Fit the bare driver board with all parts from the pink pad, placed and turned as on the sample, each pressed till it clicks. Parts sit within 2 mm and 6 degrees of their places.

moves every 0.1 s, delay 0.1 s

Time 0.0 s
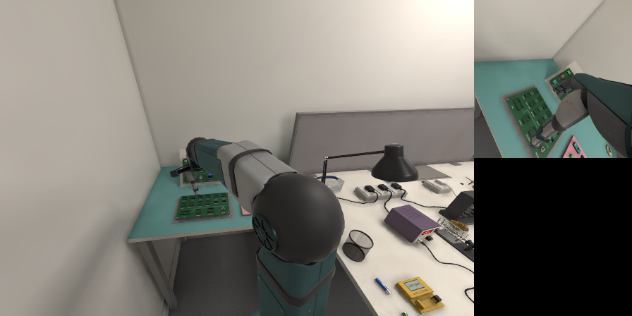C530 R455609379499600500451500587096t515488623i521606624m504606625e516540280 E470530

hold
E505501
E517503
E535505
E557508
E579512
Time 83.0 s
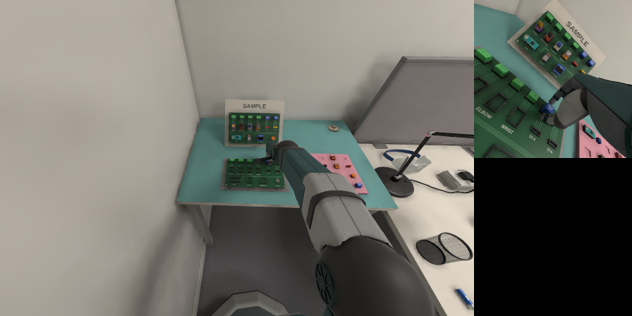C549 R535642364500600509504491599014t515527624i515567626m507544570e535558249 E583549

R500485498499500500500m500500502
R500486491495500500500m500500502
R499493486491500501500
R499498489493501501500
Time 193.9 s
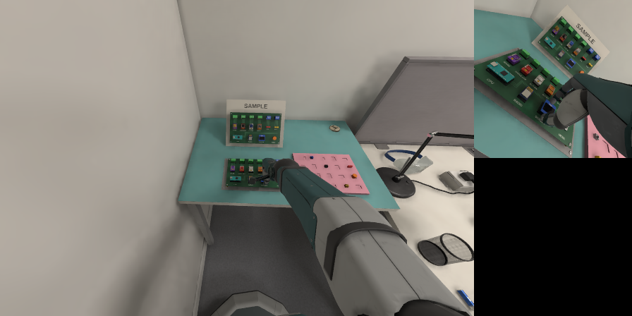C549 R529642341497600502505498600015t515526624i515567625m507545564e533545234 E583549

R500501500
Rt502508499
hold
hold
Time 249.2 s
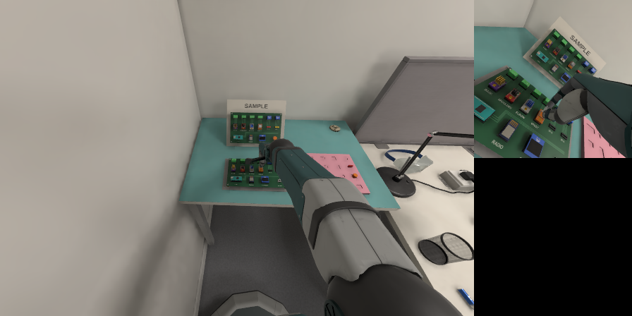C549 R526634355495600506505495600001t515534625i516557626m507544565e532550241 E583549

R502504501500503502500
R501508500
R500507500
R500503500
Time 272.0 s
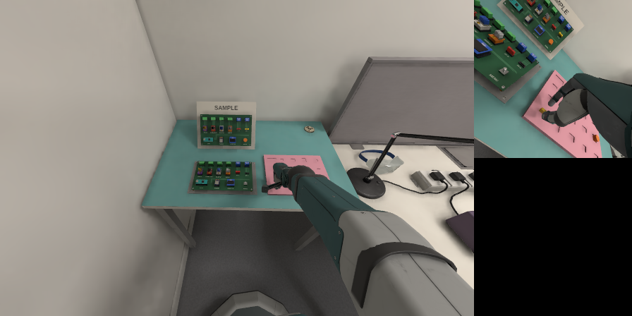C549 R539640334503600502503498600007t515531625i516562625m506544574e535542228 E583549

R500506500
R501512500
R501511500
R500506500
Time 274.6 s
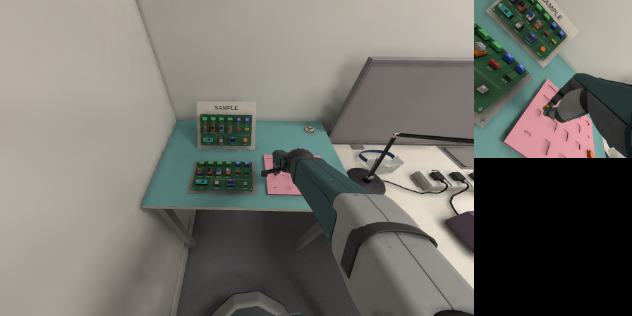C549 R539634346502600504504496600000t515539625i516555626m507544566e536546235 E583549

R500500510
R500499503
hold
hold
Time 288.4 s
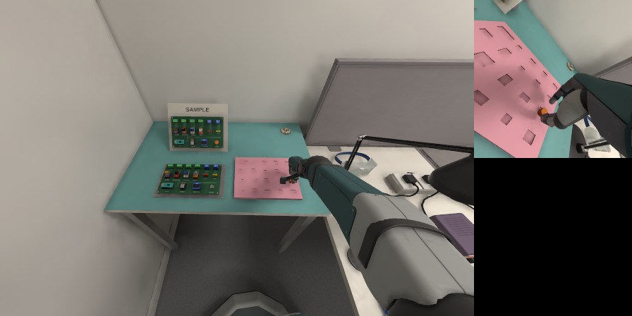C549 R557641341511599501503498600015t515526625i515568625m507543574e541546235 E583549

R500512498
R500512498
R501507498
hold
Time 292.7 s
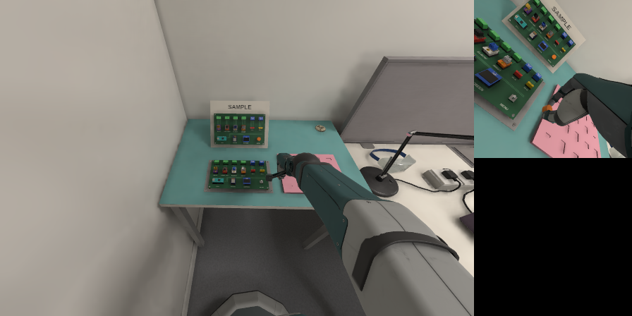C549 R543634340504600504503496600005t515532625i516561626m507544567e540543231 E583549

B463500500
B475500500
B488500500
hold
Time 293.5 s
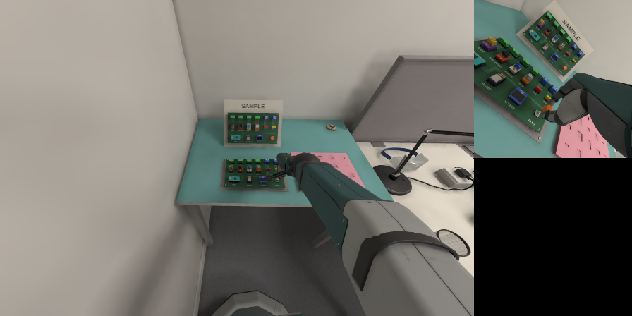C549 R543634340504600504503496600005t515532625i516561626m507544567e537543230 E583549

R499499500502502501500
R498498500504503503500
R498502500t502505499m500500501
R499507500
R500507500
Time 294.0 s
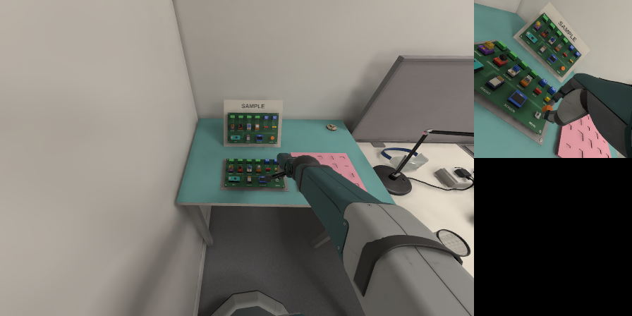C549 R542634341502600508506492599005t515532625i516561626m507544567e536543230 E583549

R500504500
hold
hold
hold
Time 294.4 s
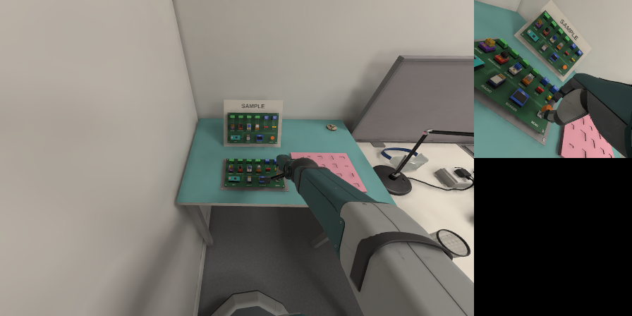C549 R542636341502600507506492600005t516532625i516561626m507544568e536543231 E583549

hold
R501503499499500500500t499505498
R502507498498500500500
R502507498
R501505499
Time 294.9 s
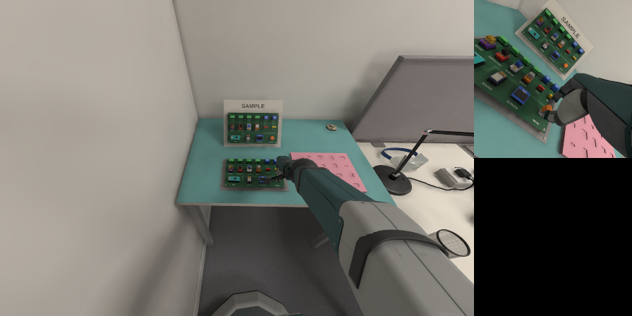C549 R542638340502600506506494600005t515532624i516561626m507544568e537544231 E583549

R500504500
R500504500
R500503500
hold
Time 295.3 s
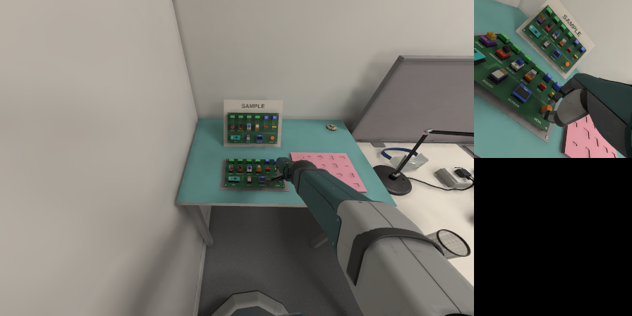C549 R542640340502600506507494600005t515532624i516561626m507544568e537544232 E583549

hold
hold
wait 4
R500501500t500502500i500497499
Rt500499500i500499500
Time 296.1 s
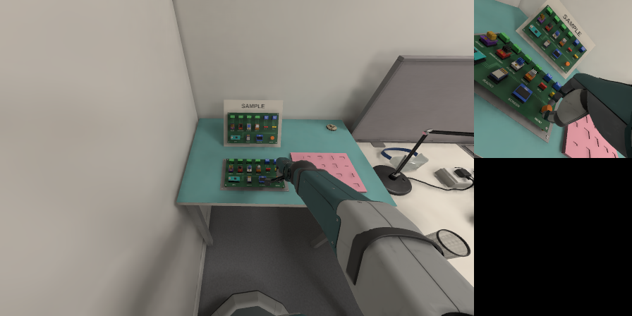C549 R542640340502600506506494600005t515532624i516561626m507544568e537544232 E583549

Rt500498500i500502500
Rt500496500i500505500
Rt500496500i500505500
Ri500504500m500500501
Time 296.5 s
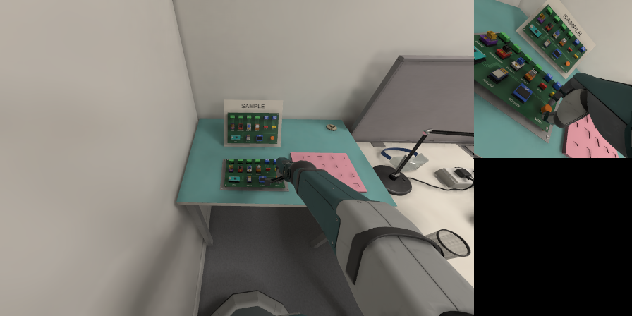C549 R542640340502600506506494600010t515529625i516564626m507544568e537544232 E583549

Ri499502500m500500502
Rm500500502
R500497500m500500502
R500491500m500500502
R500489495498499500500m500500502
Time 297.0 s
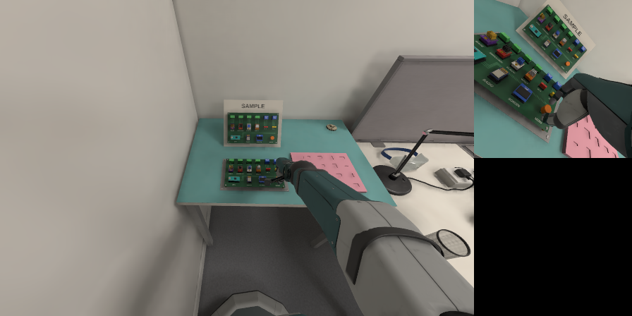C549 R542640340502600506506494600014t515527624i515567626m507544570e537544232 E583549

R499493487495498499500m500500502
R499497485495497498500m500500502
R499499491497498499500m499500502
hold
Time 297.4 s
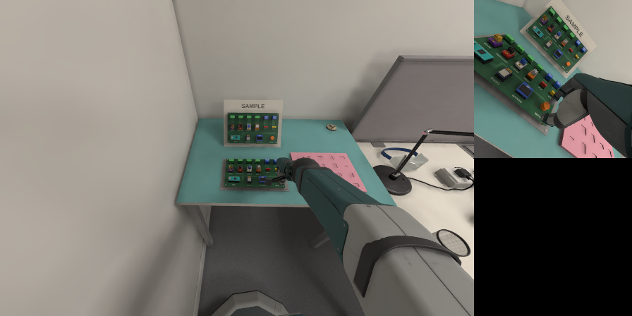C549 R542637336503600501504499600014t515527624i515567626m507543573e536542229 E583549

Rm500500501
R500501500
hold
R500500500
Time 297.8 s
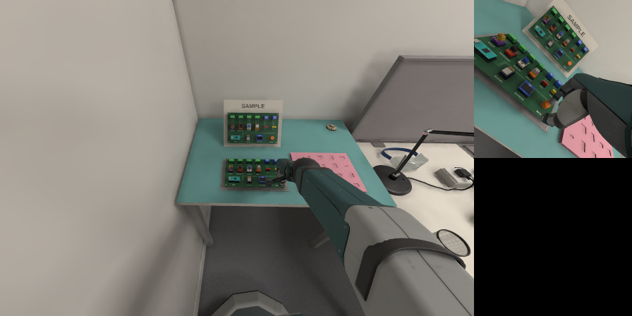C549 R542637335504600500503500600014t515527624i515567626m506543574e536542229 E583549

hold
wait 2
R500503500
R499506499
R499512498
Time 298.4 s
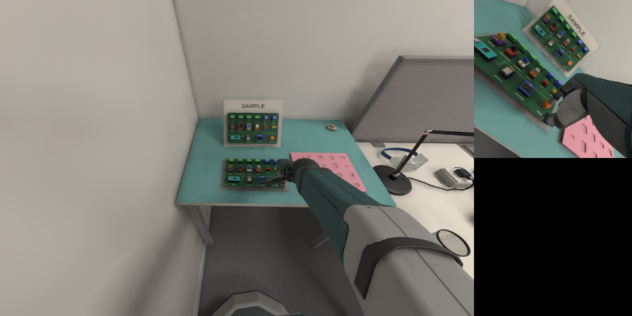C549 R542638336504600500504500600014t515527624i515567626m507543574e536542229 E583549

R500517497
R500519497i500499500
R500521496
hold
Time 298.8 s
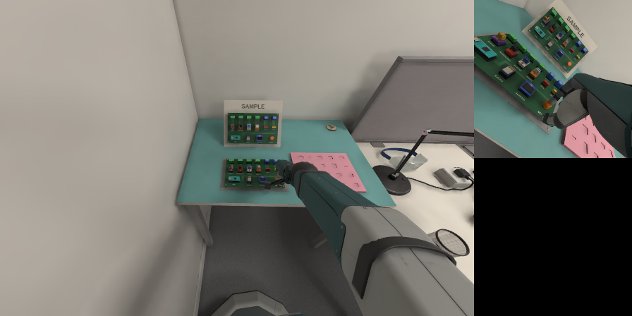C549 R542639337504600504504496600013t515527624i515567625m507543574e536543230 E583549

R501519496
R501509498
R501498499
R501490500i501498500
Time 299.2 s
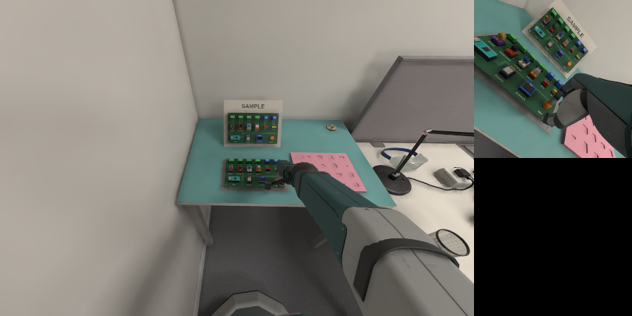C549 R542638336504600503504497600014t515527624i515568625m507543574e536542229 E583549

R500485500
R500488500i500499500
hold
Ri499501500
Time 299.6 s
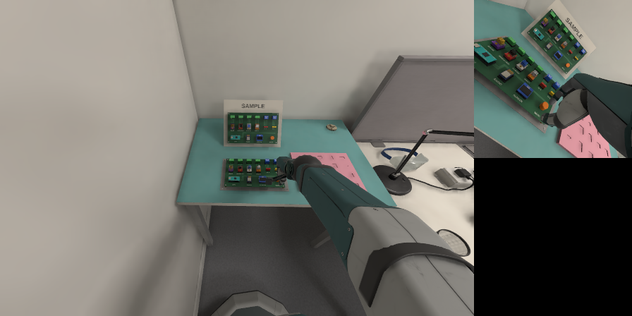C549 R542634335504600500503500600013t515527624i515566625m507543574e536542228 E583549

hold
R500496499t500495500i500506500
R500478499t500483500i500517500
R500459496t500472500i500528500
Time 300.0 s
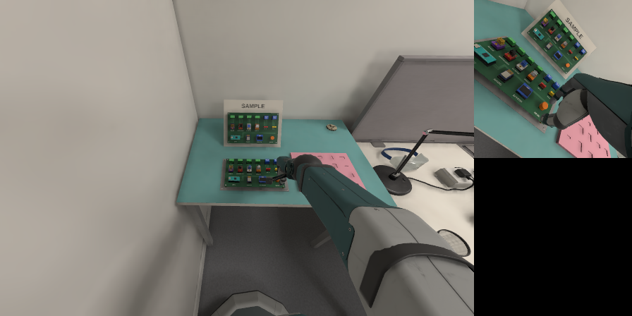C549 R542633335504600500503500600018t515524625i515570626m507543574e536541227 E583549

R499454483t500467498i500532498
R499461469
R498472457
R498482451
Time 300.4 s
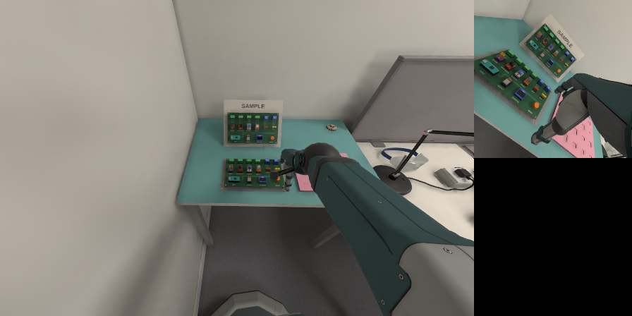C549 R541615326504600501504499600069t515490623i515605624m506543574e535536216 E583549

R498487448
R498488447499501500500
R498489446
R497490449
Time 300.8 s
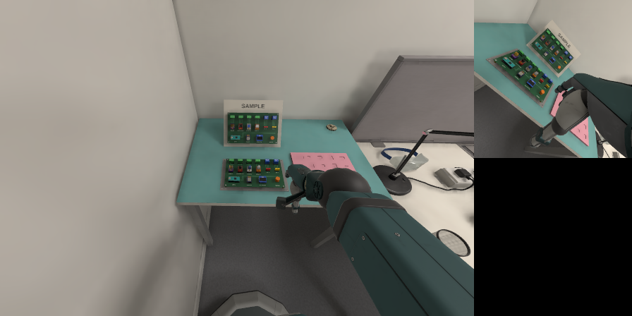C549 R540609305504600501504499600072t515488623i515606624m506543574e533531194 E583549

R498492462
R499496478
R500499490
hold
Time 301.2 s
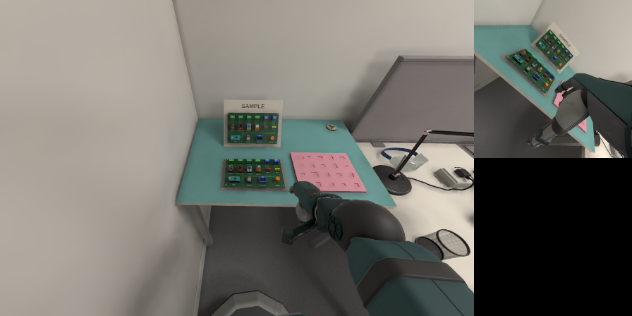C549 R539607291504600500504499600072t515488623i515606624m506543574e532532177 E583549

hold
R500500500
hold
hold
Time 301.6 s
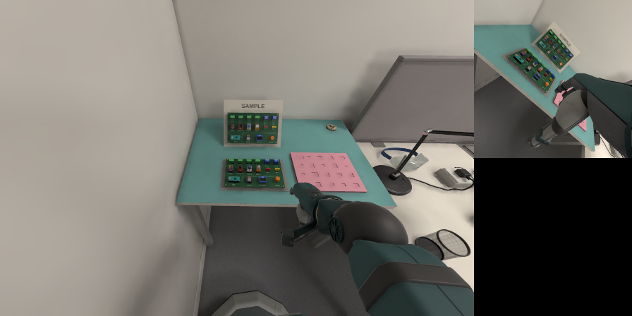C549 R539607290504600500504500600072t515488623i515606624m506543574e532532176 E583549

hold
hold
hold
hold
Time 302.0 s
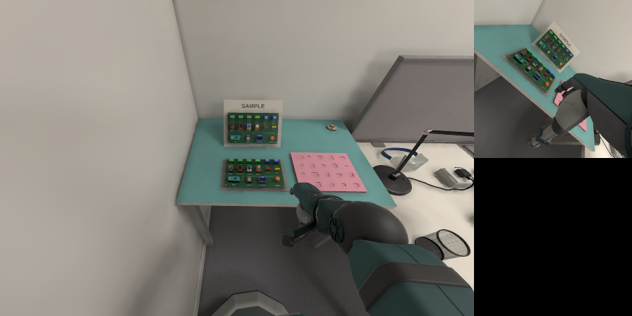C549 R539606291504600500504500600072t515488623i515606624m506543574e532532176 E583549

hold
hold
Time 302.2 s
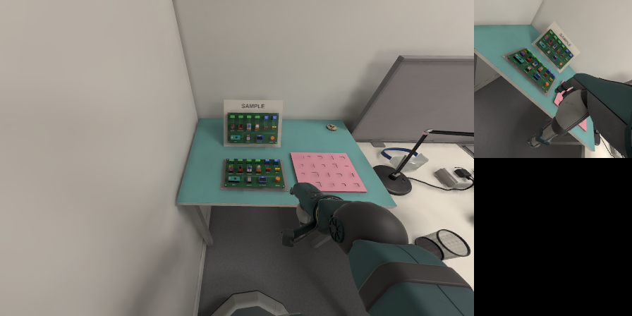C549 R539607291504600500504500600072t515488623i515606624m506543574e532532176 E583549

hold
hold
hold
hold
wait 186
done
